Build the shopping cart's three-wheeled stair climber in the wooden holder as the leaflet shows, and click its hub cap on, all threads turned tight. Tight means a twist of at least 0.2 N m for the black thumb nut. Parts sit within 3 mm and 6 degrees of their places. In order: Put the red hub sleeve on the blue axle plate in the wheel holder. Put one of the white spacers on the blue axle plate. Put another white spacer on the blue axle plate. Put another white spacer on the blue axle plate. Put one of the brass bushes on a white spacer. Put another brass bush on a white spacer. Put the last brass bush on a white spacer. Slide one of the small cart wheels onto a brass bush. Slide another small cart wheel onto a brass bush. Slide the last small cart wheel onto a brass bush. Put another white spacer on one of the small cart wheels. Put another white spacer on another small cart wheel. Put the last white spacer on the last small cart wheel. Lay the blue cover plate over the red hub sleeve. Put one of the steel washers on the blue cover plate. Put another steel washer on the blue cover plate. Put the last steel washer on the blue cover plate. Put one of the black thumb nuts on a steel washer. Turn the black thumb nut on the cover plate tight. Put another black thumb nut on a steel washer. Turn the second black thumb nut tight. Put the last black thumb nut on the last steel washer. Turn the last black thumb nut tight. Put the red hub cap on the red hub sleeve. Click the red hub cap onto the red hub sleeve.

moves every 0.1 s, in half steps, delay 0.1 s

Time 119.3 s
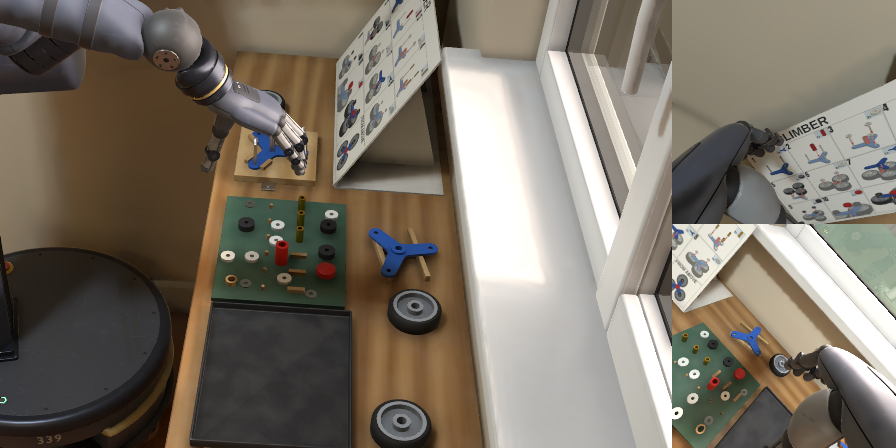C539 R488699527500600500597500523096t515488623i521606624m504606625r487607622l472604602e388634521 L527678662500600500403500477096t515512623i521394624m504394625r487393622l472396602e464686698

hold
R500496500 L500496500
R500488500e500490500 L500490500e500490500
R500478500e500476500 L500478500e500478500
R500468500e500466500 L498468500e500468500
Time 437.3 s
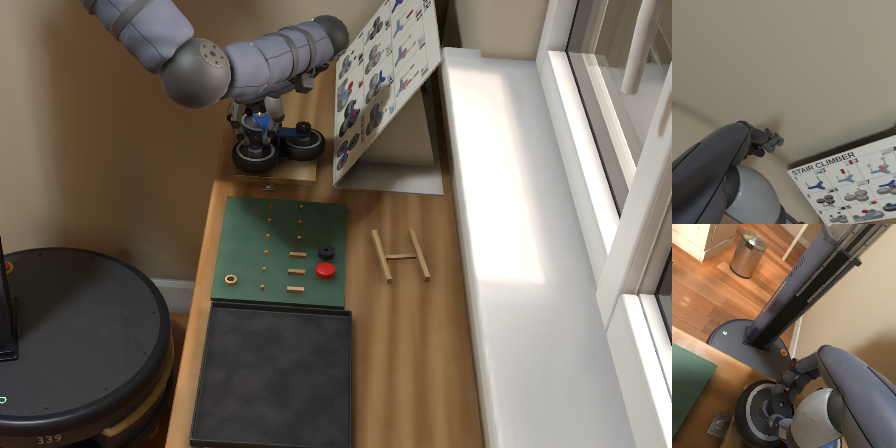C539 R487745609500600499401500514017t513531624i524563625m505563625r490541557l479540552e467680548 L527626662500600500403500477096t515512623i521394624m504394625r487393622l472396602e464634698

R500502500502568500500t505526490r500501499e471500453
R500500500500564500500
R500500500500530500500
hold
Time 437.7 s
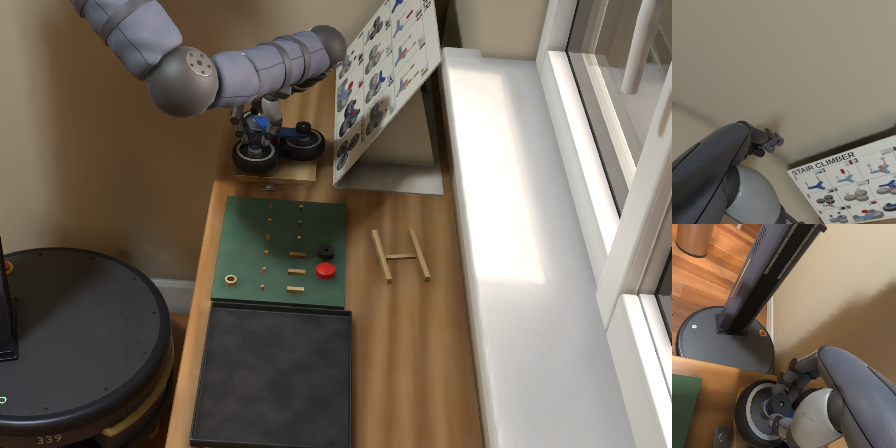C539 R487745609500600500411500546016t513531624i524563625m505563625r490542556l478541551e463680542 L527626662500600500403500477096t515512623i521394624m504394625r487393622l472396602e464634698

R500500502
R500500502500502500500
R500502502500530500500
R500502502500568500500t507526490i497485495r500501499
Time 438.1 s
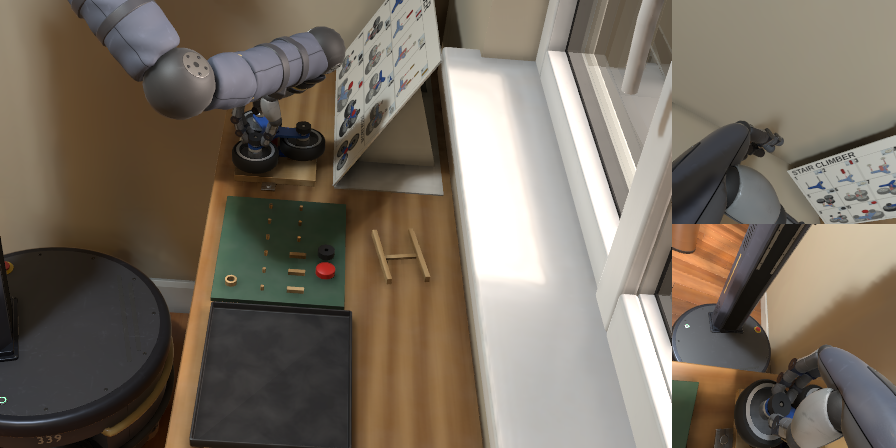C539 R487745609500600500413500549016t514531624i524563625m505563625r490542556l478541551e463680541 L527626662500600500403500477096t515512623i521394624m504394625r487393622l472396602e464634698

R500500502500564500500
R500500502500532500500
hold
hold
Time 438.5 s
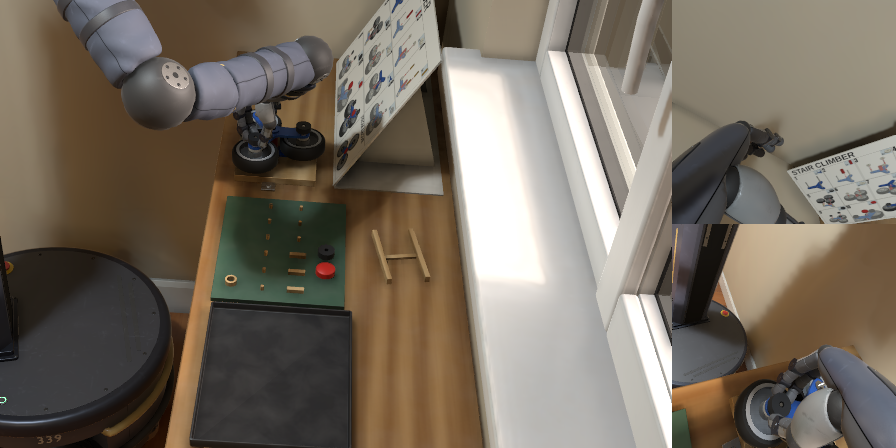C539 R487745609500600500436500577016t514531624i524563625m505563625r490543556l478541551e457680534 L527626662500600500403500477096t515512623i521394624m504394625r487393622l472396602e464634698

R500502502500542498500
R500502500500578498500
R500500500502560500500
R500500500502524500500
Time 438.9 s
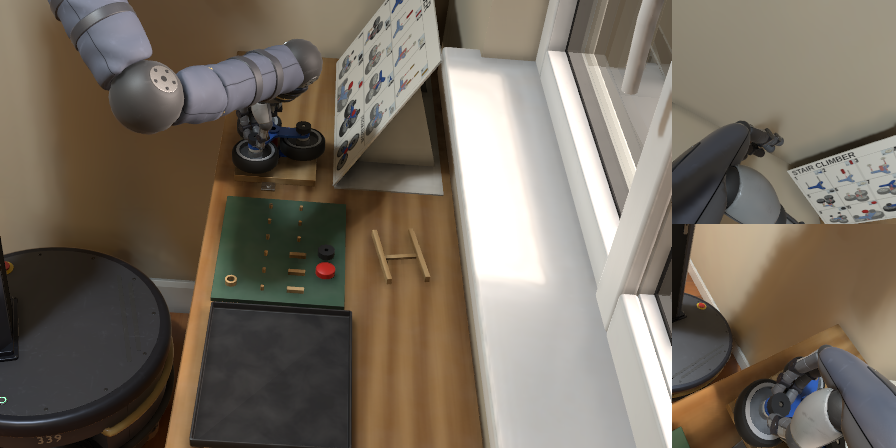C539 R487745609500600499460501592016t515531624i524563625m505562624r490543556l478541551e452679529 L527626662500600500403500477096t515512623i521394624m504394625r487393622l472396602e464634698

hold
hold
R502502502500536500500
R502502502500568500500t508527489
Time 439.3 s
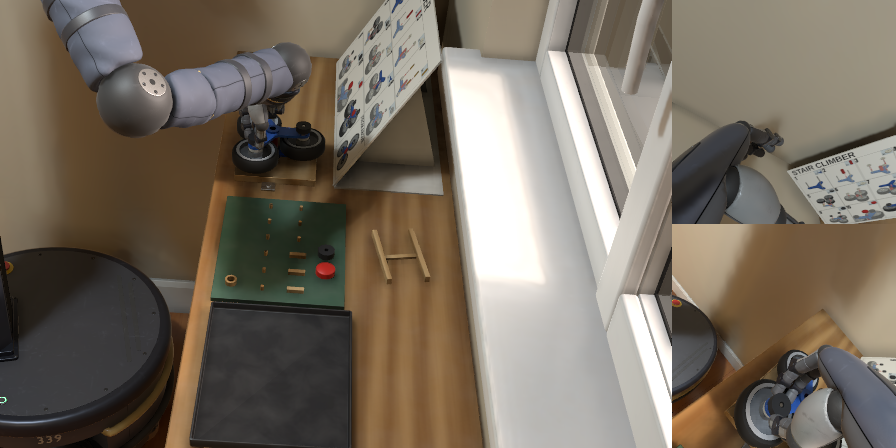C539 R487745609500600500469500595016t513531624i524562625m505562625r490543556l478541551e450678527 L527626662500600500403500477096t515512623i521394624m504394625r487393622l472396602e464634698

R500500502500552500500
R502500502500520500500
hold
hold
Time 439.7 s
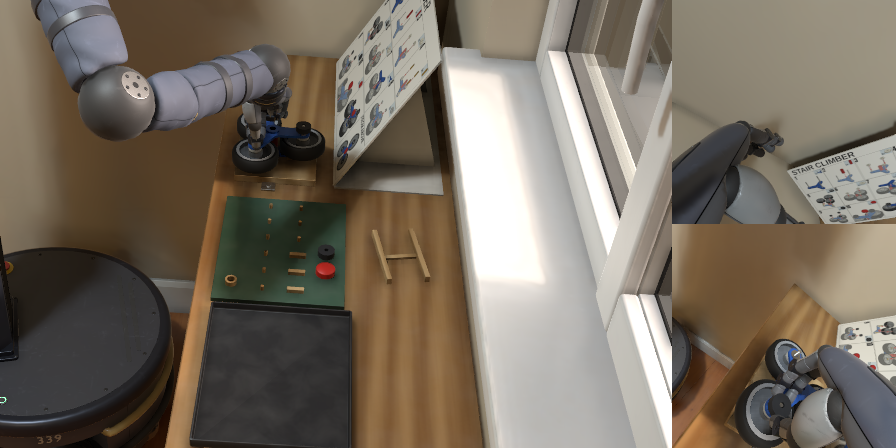C539 R486745609499600500500500600016t512531624i524562625m505562625r490543556l478541551e446677523 L527626662500600500403500477096t515512623i521394624m504394625r487393622l472396602e464634698

R502502500500532498500t510528489m500488495
R502502500500556498500
R502502502500544500500
R502502502500518500500e495498497
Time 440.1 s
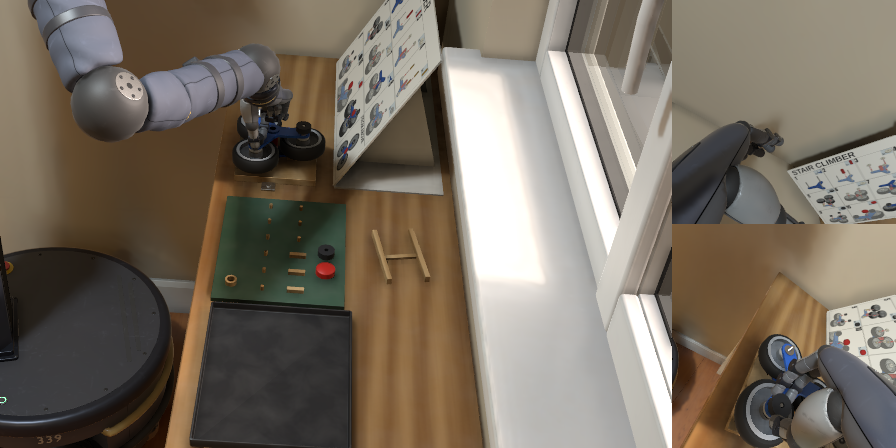C539 R487745609500600500520500598016t512531624i524562625m506562625r490543556l478541551e443677521 L527626662500600500403500477096t515512623i521394624m504394625r487393622l472396602e464634698

Rt512528489
hold
R502502500500504500500
R502502500500516500500t513528488i497485494
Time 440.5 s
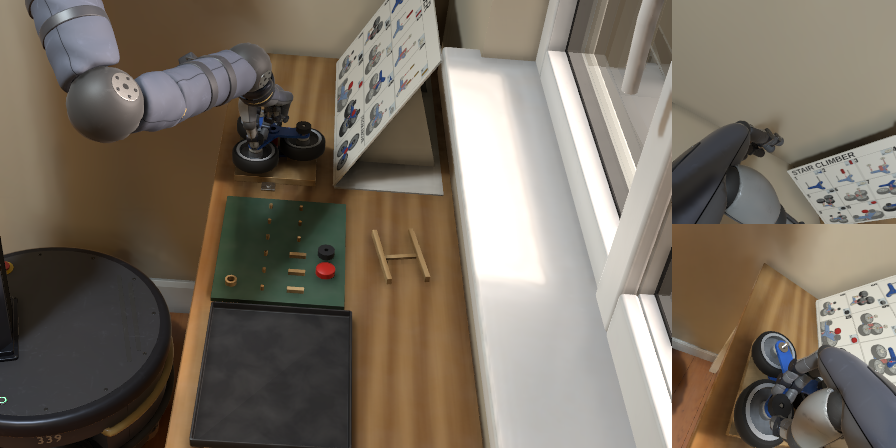C539 R487745609500600500527500596016t512530624i524562625m506562625r490543556l478541551e442676520 L527626662500600500403500477096t515512623i521394624m504394625r487393622l472396602e464634698

R502502500500526500500
R502502502500520498500
Rt514528488
R500500502500502500500
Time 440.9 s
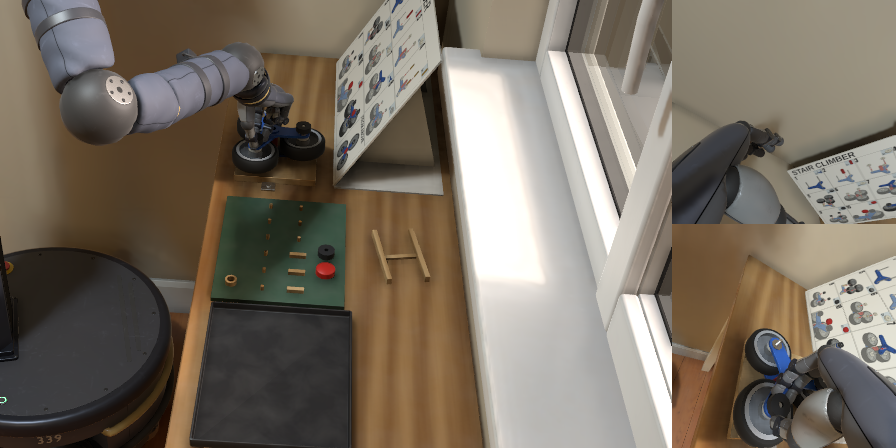C539 R487745609500600500539500592016t512531623i524562625m506561625r490543556l478541551e440677520 L527626662500600500403500477096t515512623i521394624m504394625r487393622l472396602e464634698

hold
hold
R500500502500504500500t515529488
R500502500500506500500
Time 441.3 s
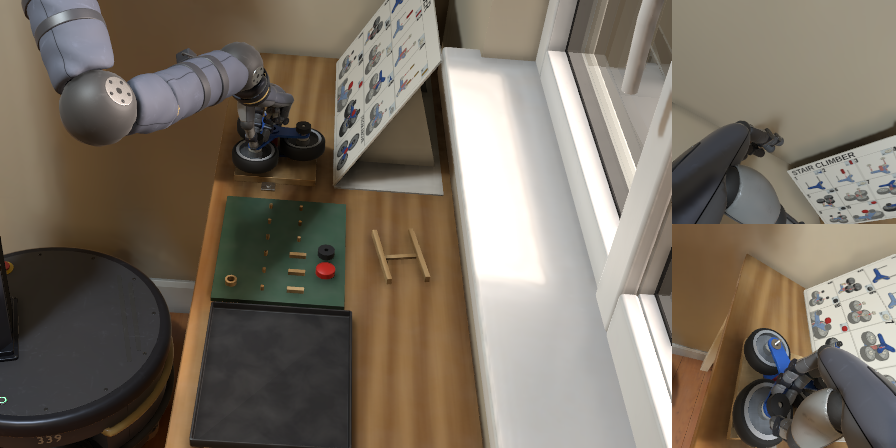C539 R487745609500600500539500592016t512530623i524562625m506561625r490543556l478541551e440677520 L527626662500600500403500477096t515512623i521394624m504394625r487393622l472396602e464634698

R498502502500506500500
R498502502498506500500
R498502502498506500500t516529488i496484494
R498502502500506500500
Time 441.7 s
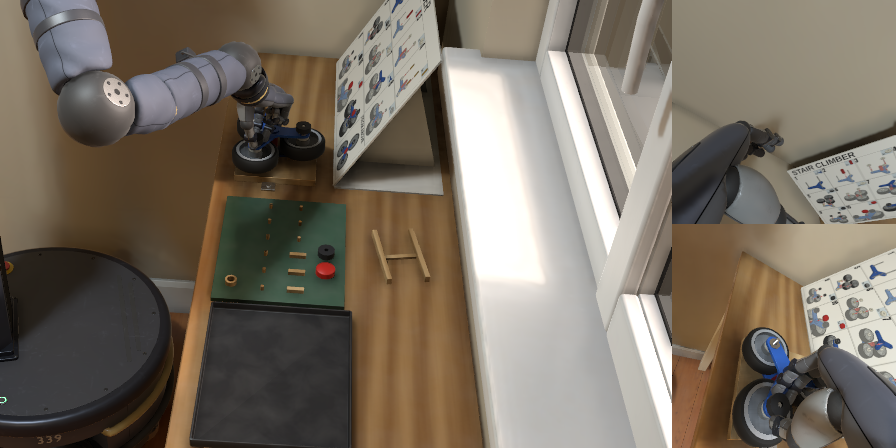C539 R487745609500600500543500591016t513530623i524562625m506561625r490543556l478541551e439678520 L527626662500600500403500477096t515512623i521394624m504394625r487393622l472396602e464634698

hold
R498502502500504500500
hold
hold
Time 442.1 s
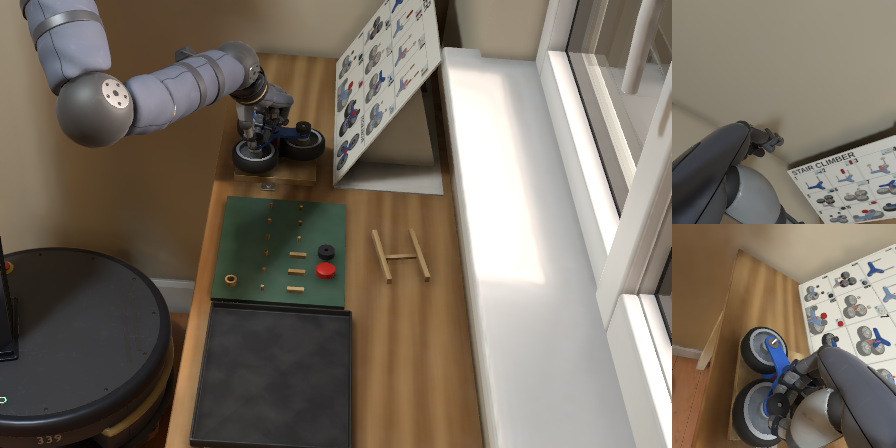C539 R487745609500600500545500589016t514530624i522563625m506561624r490543556l478541551e439678520 L527626662500600500403500477096t515512623i521394624m504394625r487393622l472396602e464634698

R498502502500504500500i499484495
R498502502500508500500
R498502502500508502500
R496502503500506502500i497483494m500491496
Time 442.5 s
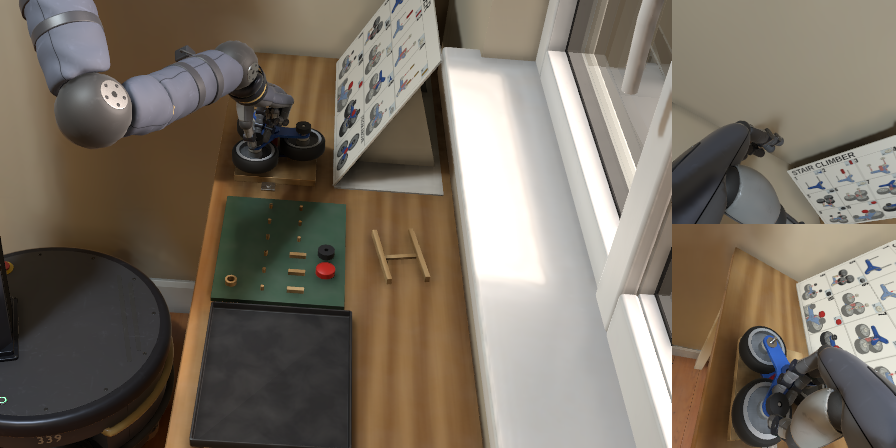C539 R487745609500600500547500588016t514530624i524563625m506560624r490543556l478541551e438679520 L527626662500600500403500477096t515512623i521394624m504394625r487393622l472396602e464634698

R496502503500506500500
R496502503500506500500
hold
R496502503500504500500
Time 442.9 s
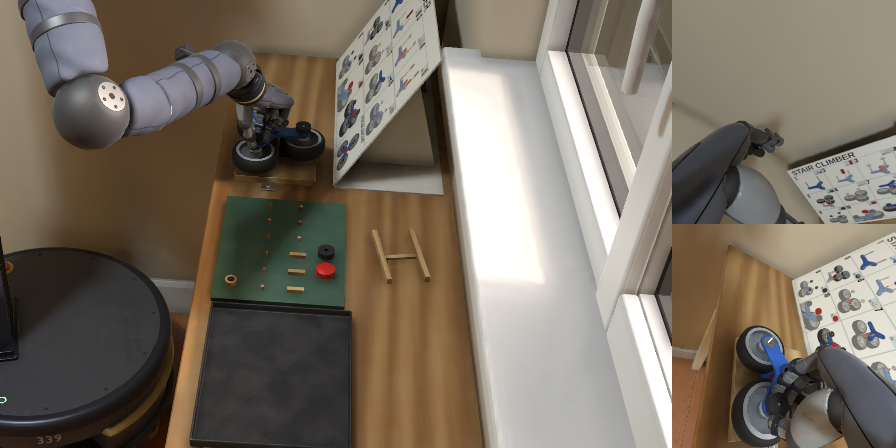C539 R487745609500600500550500586016t514530624i524563625m507560624r490543556l478541551e438679520 L527626662500600500403500477096t515512623i521394624m504394625r487393622l472396602e464634698

hold
hold
R497502505498504502500
R497502505498506502500
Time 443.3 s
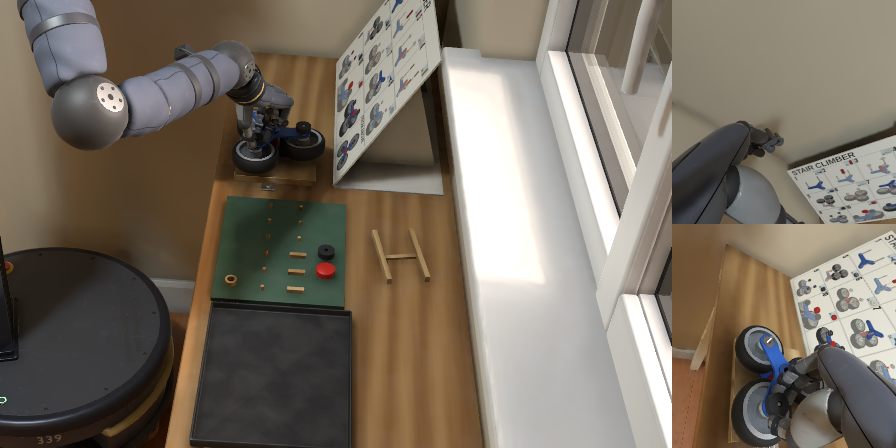C539 R487745609500600500551500586016t514530624i524563625m507561624r490543556l478541551e437679520 L527626662500600500403500477096t515512623i521394624m504394625r487393622l472396602e464634698

R496502503500508500500
R494502503500508500500
R495502505500506500500
R497502505500506500500
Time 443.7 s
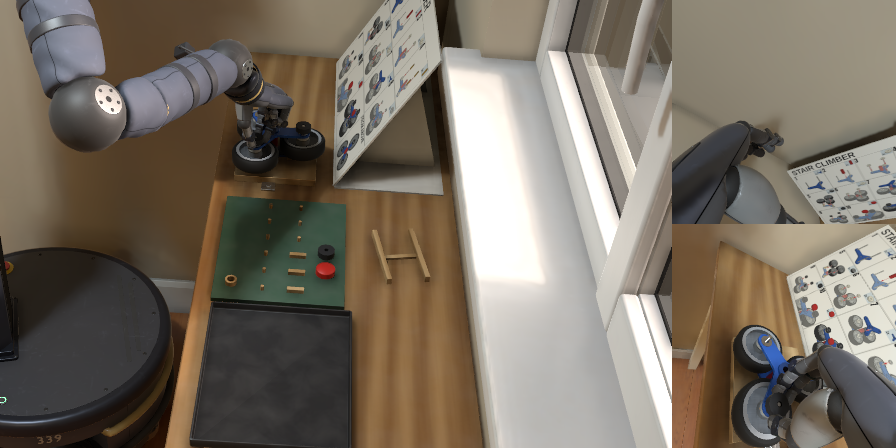C539 R487745609500600500555500584016t514530624i524562625m507561624r490543556l478541551e436680520 L527626662500600500403500477096t515512623i521394624m504394625r487393622l472396602e464634698

hold
R495502505500504502500
hold
hold
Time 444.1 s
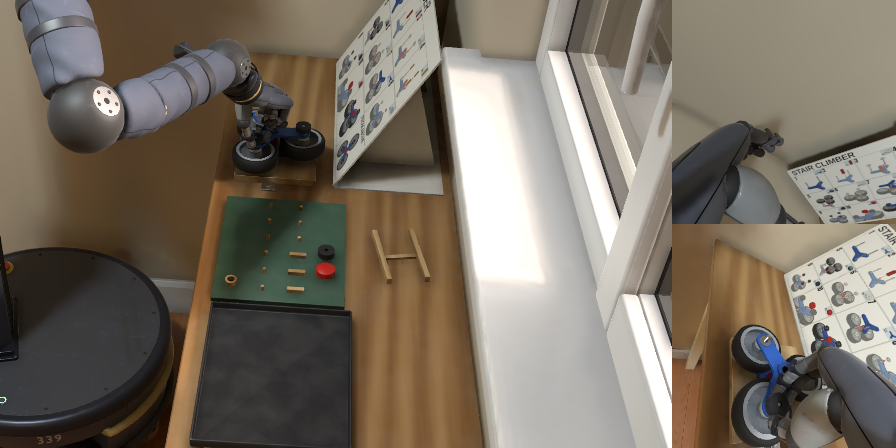C539 R487745609500600500557500582016t514530624i524562625m507561624r490543556l478541551e436681520 L527626662500600500403500477096t515512623i521394624m504394625r487393622l472396602e464634698

R495502505500504500500
R495502505500508500500
R495502505500508500500
R495502505500506500500
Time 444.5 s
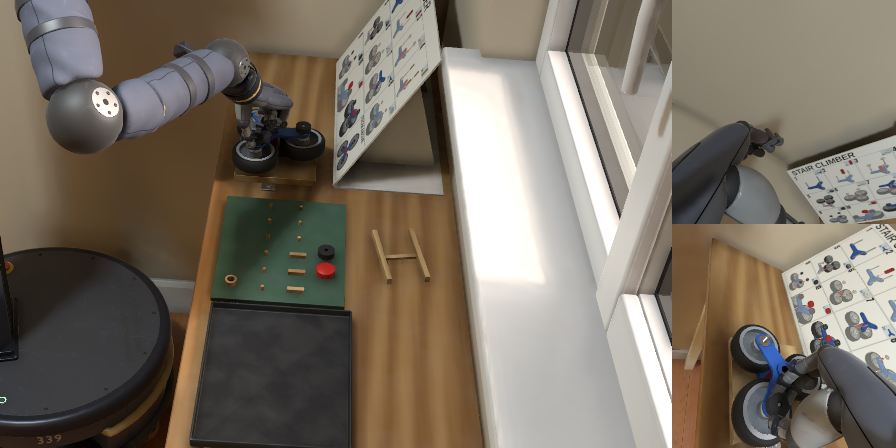C539 R487745609500600500559500581016t514530624i524562625m507561624r490543556l478541551e435681520 L527626662500600500403500477096t515512623i521394624m504394625r487393622l472396602e464634698

R495502505500506502500
R495502505500506502500
hold
R495502505500504500500
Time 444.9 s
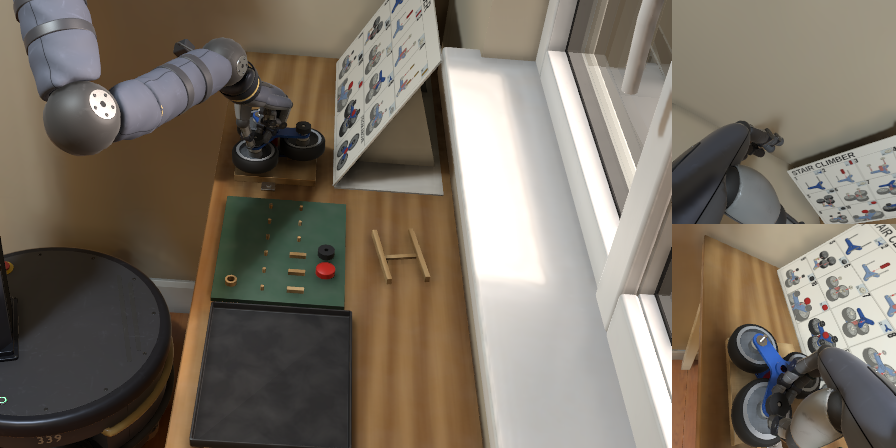C539 R487745609500600500562500578016t514530624i524562625m507560624r490543556l478541551e434682521 L528626662500600500403500477096t515512623i521394624m504394625r487393622l472396602e464634698

hold
hold
R495502505500504502500
R495502505500506502500
